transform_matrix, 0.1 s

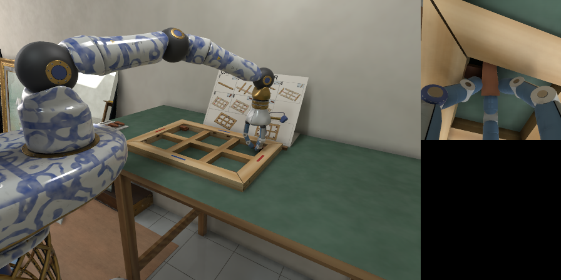R 624 -266 28, 1 1 -100, -98 20 -1, 17, tips 0 -20 148, 15 10 147, -10 6 147. Base. Camera -218 -581 404, 79 49 -38, 54 -84 3
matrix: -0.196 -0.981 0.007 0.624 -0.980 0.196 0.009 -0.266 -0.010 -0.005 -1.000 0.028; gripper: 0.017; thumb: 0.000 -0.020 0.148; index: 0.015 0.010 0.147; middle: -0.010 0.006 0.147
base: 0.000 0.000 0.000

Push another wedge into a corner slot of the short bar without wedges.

matrix: -0.196 -0.980 0.008 0.624 -0.980 0.197 0.009 -0.266 -0.010 -0.006 -1.000 0.028; gripper: 0.018; thumb: 0.000 -0.022 0.148; index: 0.017 0.009 0.147; middle: -0.008 0.005 0.146
